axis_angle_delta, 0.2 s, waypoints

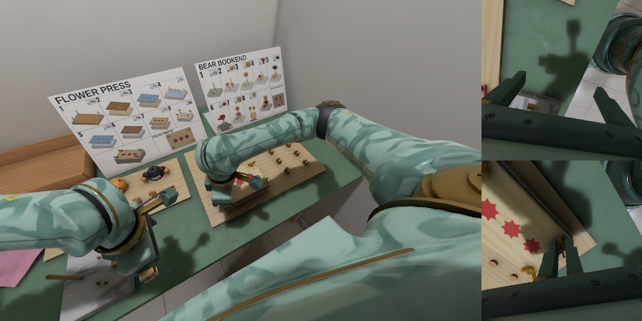R 342 -92 895, 1 -1 -100, -88 47 -1, 12. L 286 101 945, 0 -1 -100, -100 -10 0, 110. Base. Camera 137 -35 1353, 54 -28 -79, -46 -89 0

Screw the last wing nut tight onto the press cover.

right position: 0.0 0.0 -0.3; rotation: 0.02 -0.01 -1.00 27.5; gripper: 0.0
left position: 0.1 0.0 0.0
base: 0.0 0.0 0.0
